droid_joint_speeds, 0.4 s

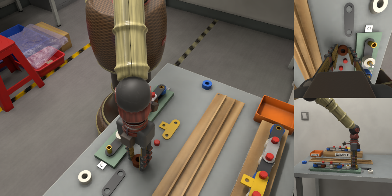R joints 65 51 22 59 0 48 36, 347 -668 807, 0 0 -100, -98 19 1, 36. Torso joints 235. Base. Camera 531 -1027 1481, -27 64 -72, 93 37 -1

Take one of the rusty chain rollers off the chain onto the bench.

[0.00, 0.01, 0.00, -0.01, 0.00, 0.00, 0.00, 0.60, 0.000, 0.000, 0.000, 0.000]
